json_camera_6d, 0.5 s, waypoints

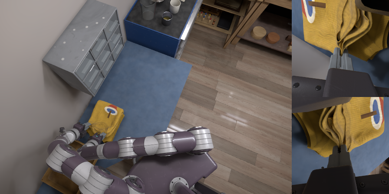R -274 247 1039, 20 -21 96, 36 -89 -27, 4. L -382 186 1066, 28 -23 93, -33 89 31, 5. Base. Camera 1957, 0 -33 -94
{"right": {"position": [-0.274, 0.247, 1.039], "rotation": [-0.912, -0.395, 0.106, 0.356, -0.895, -0.270], "gripper": 0.004}, "left": {"position": [-0.382, 0.186, 1.066], "rotation": [0.901, 0.399, -0.171, -0.334, 0.888, 0.315], "gripper": 0.005}, "base": [0.000, 0.000, 0.000]}

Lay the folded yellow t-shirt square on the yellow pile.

{"right": {"position": [-0.275, 0.261, 1.080], "rotation": [-0.912, -0.395, 0.105, 0.357, -0.895, -0.269], "gripper": 0.000}, "left": {"position": [-0.382, 0.199, 1.107], "rotation": [0.901, 0.399, -0.170, -0.334, 0.889, 0.314], "gripper": 0.002}, "base": [0.000, 0.000, 0.000]}
